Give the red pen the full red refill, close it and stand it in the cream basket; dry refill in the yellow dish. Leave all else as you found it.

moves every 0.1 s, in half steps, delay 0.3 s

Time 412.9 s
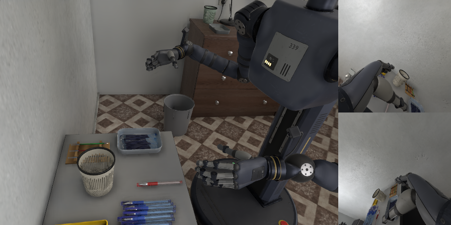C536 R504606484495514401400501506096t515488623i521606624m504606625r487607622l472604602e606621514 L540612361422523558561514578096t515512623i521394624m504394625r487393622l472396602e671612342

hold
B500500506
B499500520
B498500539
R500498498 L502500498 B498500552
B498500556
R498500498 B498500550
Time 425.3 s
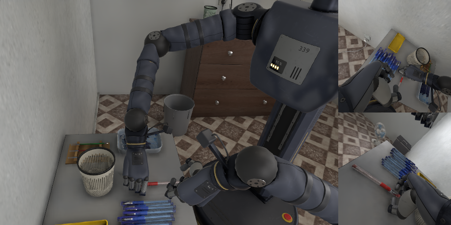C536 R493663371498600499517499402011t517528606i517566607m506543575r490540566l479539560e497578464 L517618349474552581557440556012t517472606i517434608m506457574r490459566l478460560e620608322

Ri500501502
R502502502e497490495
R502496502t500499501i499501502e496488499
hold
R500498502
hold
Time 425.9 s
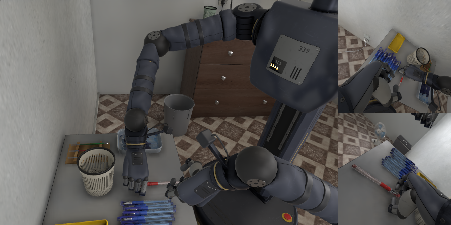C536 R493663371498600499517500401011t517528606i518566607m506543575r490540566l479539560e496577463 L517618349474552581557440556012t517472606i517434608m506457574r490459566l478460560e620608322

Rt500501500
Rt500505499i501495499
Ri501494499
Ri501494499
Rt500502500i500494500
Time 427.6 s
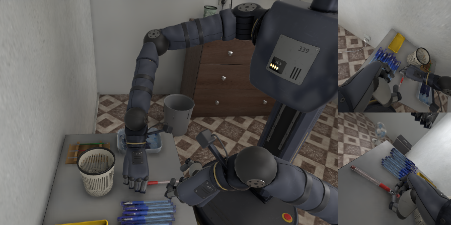C536 R493662371498600500517500402000t518534606i519556608m506544571r490540563l479539557e496576463 L517618349474552581557440556012t517472606i517434608m506457574r490459566l478460560e620608322

Rm500500497r500501498l500501498
hold
R500494500
R500488500m500501499r500501499l500501499
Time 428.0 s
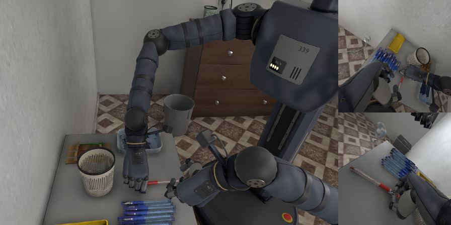C536 R493662371498600500517500402001t518534606i519556608m507544567r490540559l479539554e496576463 L517618349474552581557440556012t517472606i517434608m506457574r490459566l478460560e620608322

R500482500
R500478500
R500474500
R502468498497502504500
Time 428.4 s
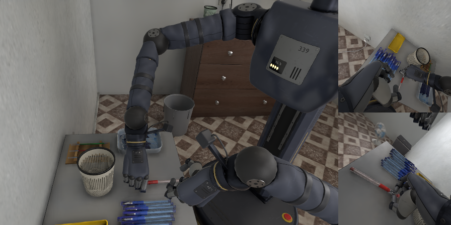C536 R493661371498600500517500402001t518534606i519556608m507544565r490541558l479541552e496575464 L517618349474552581557440556012t517472606i517434608m506457574r490459566l478460560e620608322

R511454494490506510500
R521442488483510515500
R525442486478510518500e499498536 L500502502
R523444486476512520500e511542549 L498504502
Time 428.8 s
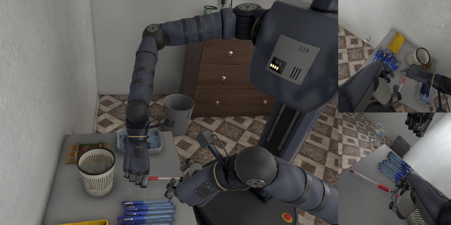C536 R493654371495600498516499401001t518534606i519556608m507545565r490541558l479541552e495572465 L517618349474552581557440556012t517472606i517434608m506457574r490459566l478460560e620608322

R519448487474514520500e521568551 L495506503
R515448485469514523500e534588549 L493510505
R514444482460518529500e552608546 L489516506500502500500
R507448485453520534500 L486522508
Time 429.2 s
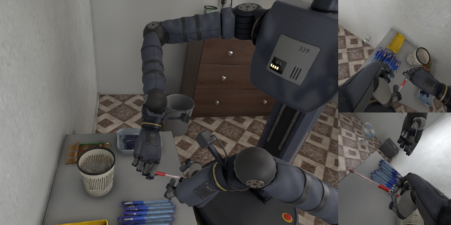C536 R498642367481597483509484402001t518534606i519556608m507545565r490541558l479541552e495572473 L517618349474552581557440556012t517472606i517434608m506457574r490459566l478460560e619608323

R496462487449520533500 L484524509
R490478488450518529500 L484528509500502500500
R487494493457514524500 L482528509
R488506498468510518500 L482528509
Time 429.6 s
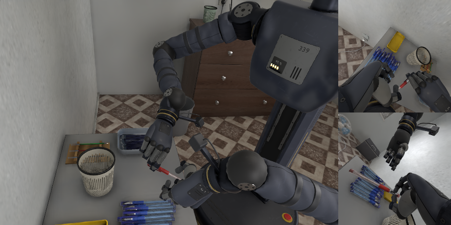C536 R499629363458581459503456410001t518534606i519556608m507545565r490541558l479541552e504592483 L514622350475552582557440556012t517472606i517434608m506457574r490459566l478460560e618609324

R492508499484506511500 L486522508
R498506500 L491516506
hold
L500502500500502500500
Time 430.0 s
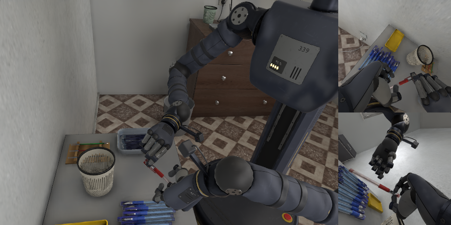C536 R496627361443559443504433426001t518534606i519556608m507545565r490541558l479541552e523613487 L510628352476552582558440555012t517472606i517434608m506457574r490459566l478460560e615610327

hold
hold
L499504504499498504500
L498508510500498508500
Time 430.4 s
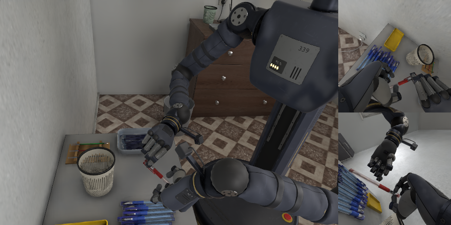C536 R496627361442558443504433426001t518534606i519556608m507545565r490541558l479541552e526615486 L510630353477552582558440555012t517472606i517434608m506457574r490459566l478460560e614611328

L497514518502500511500
L494518521504500513500
L494516523
L494512521501500504500
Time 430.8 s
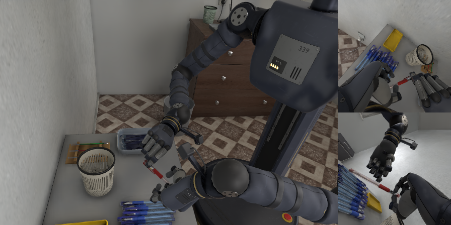C536 R496627361442558443504433426001t518534606i519556608m507545565r490541558l479541552e526615486 L509631354474551582560442555012t517472606i517434608m506457574r490459566l478460560e616612328

L495508515
L496508509
hold
hold
